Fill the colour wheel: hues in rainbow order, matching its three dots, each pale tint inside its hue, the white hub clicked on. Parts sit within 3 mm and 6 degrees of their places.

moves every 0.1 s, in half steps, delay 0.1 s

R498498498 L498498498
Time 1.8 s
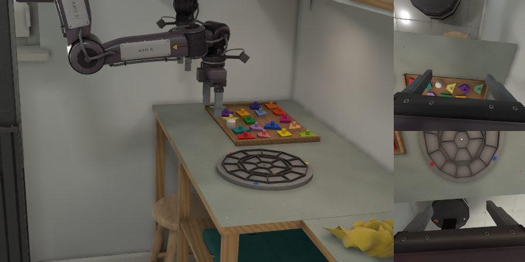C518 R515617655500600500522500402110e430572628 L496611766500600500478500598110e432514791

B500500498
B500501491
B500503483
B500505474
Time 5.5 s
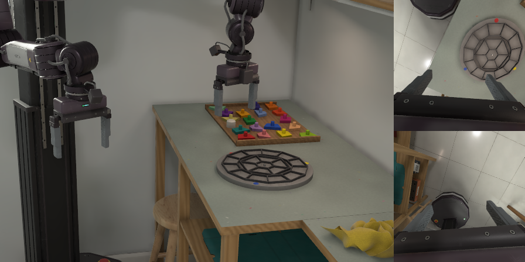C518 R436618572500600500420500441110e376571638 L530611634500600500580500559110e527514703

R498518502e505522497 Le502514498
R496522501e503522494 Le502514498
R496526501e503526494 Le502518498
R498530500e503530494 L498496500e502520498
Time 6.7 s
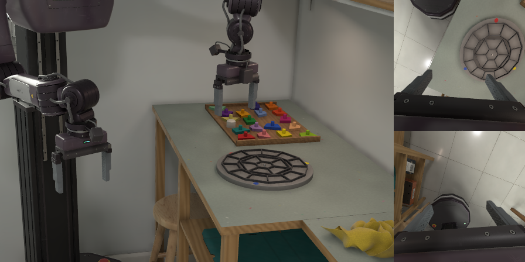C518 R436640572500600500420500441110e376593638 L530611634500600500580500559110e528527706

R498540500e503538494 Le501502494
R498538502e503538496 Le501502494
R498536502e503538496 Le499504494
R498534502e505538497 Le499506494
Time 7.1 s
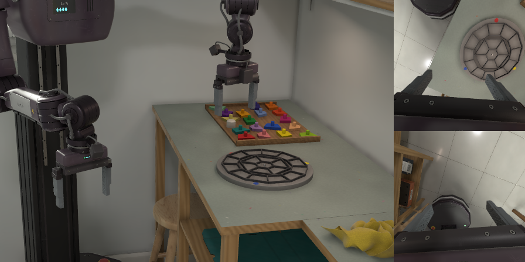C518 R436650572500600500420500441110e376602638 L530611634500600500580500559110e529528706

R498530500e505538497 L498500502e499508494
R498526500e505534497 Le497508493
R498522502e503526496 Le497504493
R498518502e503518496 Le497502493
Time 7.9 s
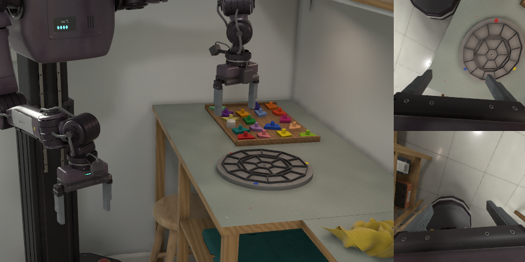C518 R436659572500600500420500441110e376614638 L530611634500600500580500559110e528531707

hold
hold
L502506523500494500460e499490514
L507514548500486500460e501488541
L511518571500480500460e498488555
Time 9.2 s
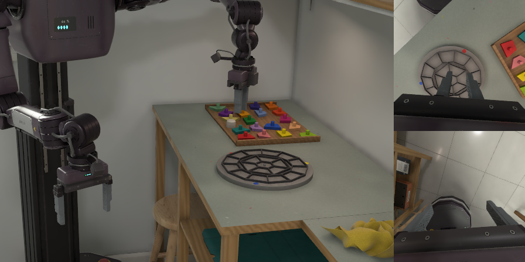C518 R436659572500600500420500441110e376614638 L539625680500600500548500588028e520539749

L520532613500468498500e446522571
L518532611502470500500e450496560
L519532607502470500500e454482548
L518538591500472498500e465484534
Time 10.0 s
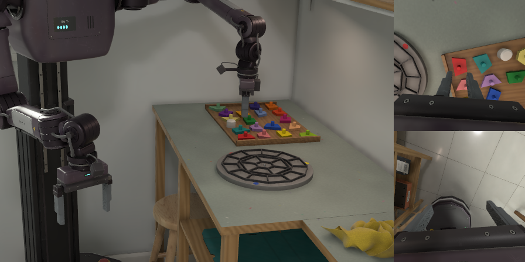C518 R436659572500600500420500441110e376614638 L547642722499600500507500600028e502542771

L499530506500498498500
L496514501
hold
hold
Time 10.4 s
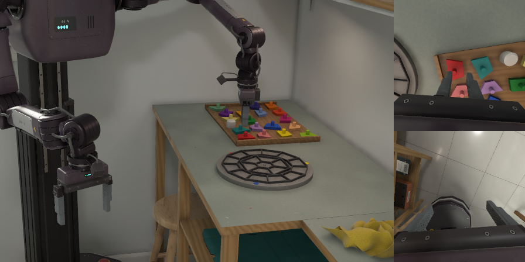C518 R436659572500600500420500441110e376614638 L548650724500600500504500600028e503542769

L498498500
hold
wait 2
L496496499
hold
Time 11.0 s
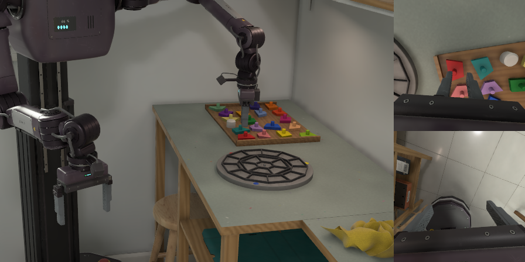C518 R436659572500600500420500441110e376614638 L547650724500600500504500600028e503542769

hold
hold
L502506490
L508514481
L505520485
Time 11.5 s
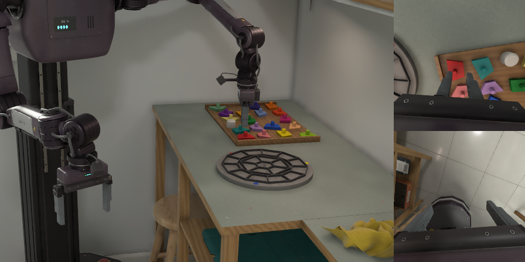C518 R436659572500600500420500441110e376614638 L548651723500600500504500600028e504542769

L499522494
L498524500
L497524504
L496518501
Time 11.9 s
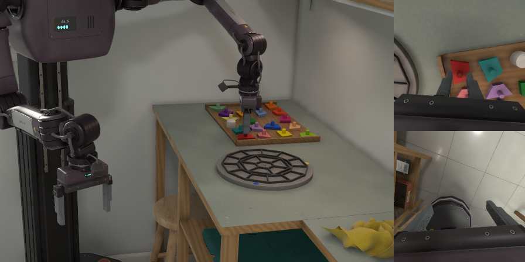C518 R436659572500600500420500441110e376614638 L549656721500600500503500600028e508542765

L498510500500500500472
L498502500
hold
hold
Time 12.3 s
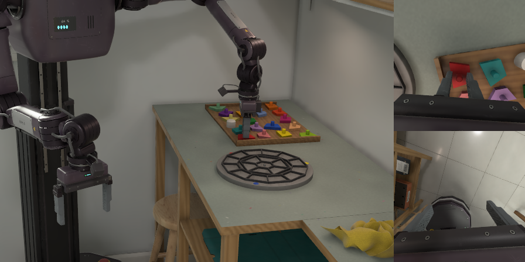C518 R436659572500600500420500441110e376614638 L549659721500600500504500600028e509542763

hold
hold
L498496500
L498476500500502500500
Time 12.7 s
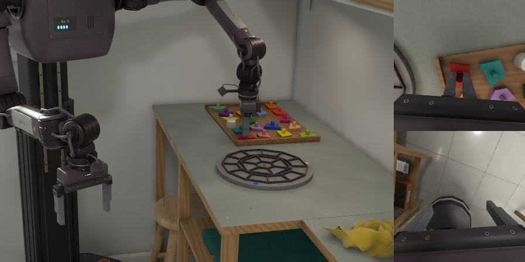C518 R436659572500600500420500441110e376614638 L549659721500600500504500600012e509542763

L498454500500510500500
L495452493500532500500
L491462482500554500500
L489472470500570500500
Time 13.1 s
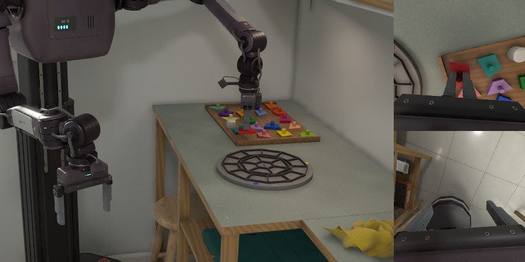C518 R436659572500600500420500441110e376614638 L549651720500600500515500599012e507541766

L490480457500578500500e513506484
L487488449500582500500
L487492449500582500500
L485496450500582500500
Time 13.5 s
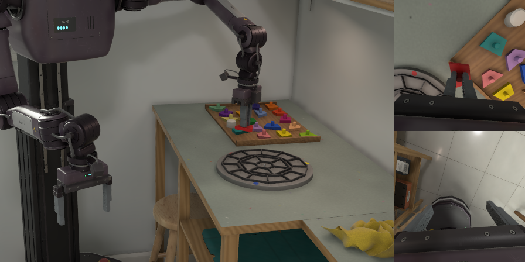C518 R436660572500600500420500441110e377614638 L547647711500600500567500574012e509542764

L485498448500582500500
L485498448500582500500
L485498448498582500500
L485498448498582500500
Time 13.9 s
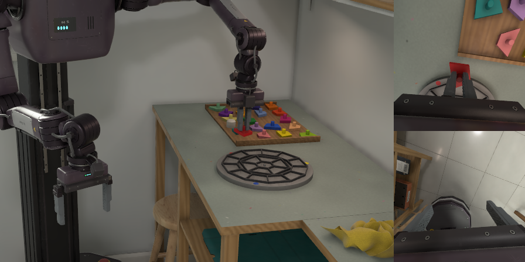C518 R436659572500600500420500441110e377614638 L544647700500600500598500519012e514542757

L487498449500582500500
L487498451500582500500e528502458
L487500451500580498500e526498460
L488502455498572498500
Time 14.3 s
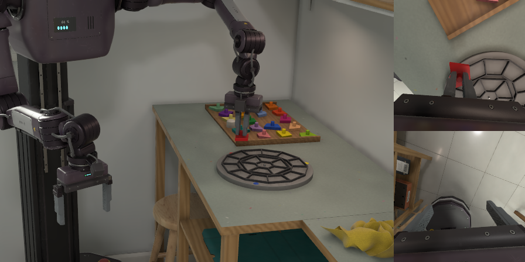C518 R436659572500600500420500441110e376614638 L541647688499600500590501457012e519543750

L489504461500564500500
L489510470500550500500
L492518476500536500500
L494526489500520500500
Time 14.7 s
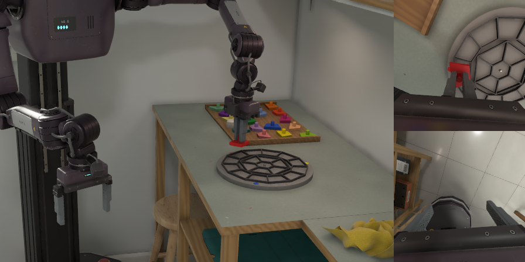C518 R436659572500600500420500441110e376614638 L539649679500600500559500419012e523544742

L496528497
L498516500
hold
hold
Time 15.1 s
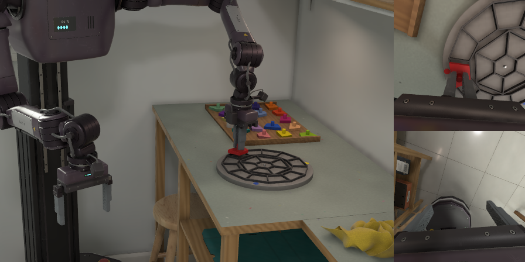C518 R436659572500600500420500441110e376614638 L539654677500600501551501414012e524545738

hold
hold
L500502502
L501506504500502500500
L499510504
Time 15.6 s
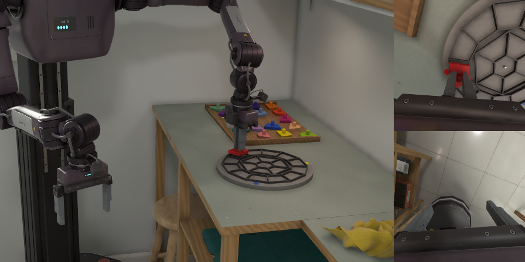C518 R436659572500600500420500441110e376614638 L539655678500600500551500414012e524545738

L498510502
L496508501
L496506501
hold
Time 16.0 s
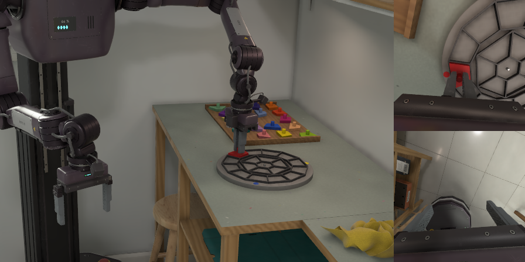C518 R436659572500600500420500441110e376614638 L539657678500600500551500414012e525546738

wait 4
L498498502
hold
hold
L498498502500500500517
hold
hold
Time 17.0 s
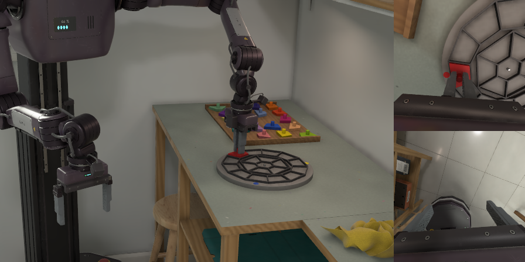C518 R436659572500600500420500441110e376614638 L539657678500600500551500414012e525546738

hold
hold
hold
L498486502
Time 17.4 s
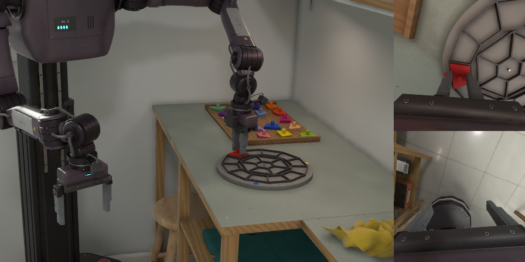C518 R436659572500600500420500441110e376614638 L539657678500600500551500414029e525546738

L499464504
L508454524500502498500
L520464557501506496500
L531478585503510494500
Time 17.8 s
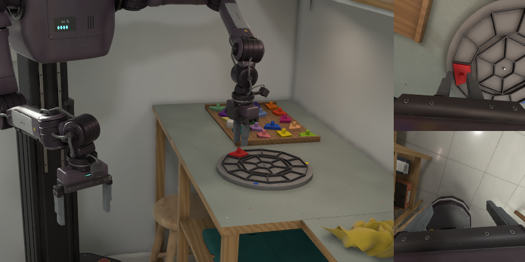C518 R436659572500600500420500441110e376614638 L541650682501600500550500413029e523544742

L540490603503510494500
L545496610503510494500
L544498612503512494500
Re499500496 L544498612503512494500e460498550
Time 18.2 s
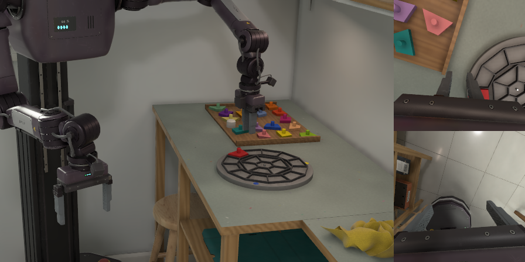C518 R436659572500600500420500441110e376614638 L550649705505600502542500409029e515542757

L544498612503510494500e461500544
L545498610501510492500e465498536
L544500612501510492500e470494529
L544498614503510494500e478492522
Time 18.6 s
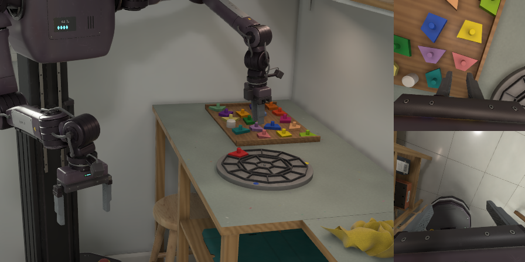C518 R436659572500600500420500441110e376614638 L561649730510599503535500406029e506541767

L544496612503512494500e485492516
L545498610501510492500e490496508
L544498612501508494500e500498502
L542498612501508494500e507502495
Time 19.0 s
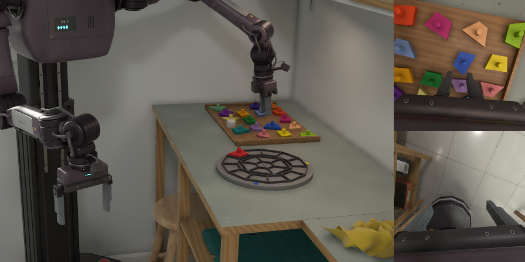C518 R436659572500600500420500441110e376614638 L572649755514599504527500404029e501540771

L543498610
L542496603500502498500
L536498592
L530500579502500498500
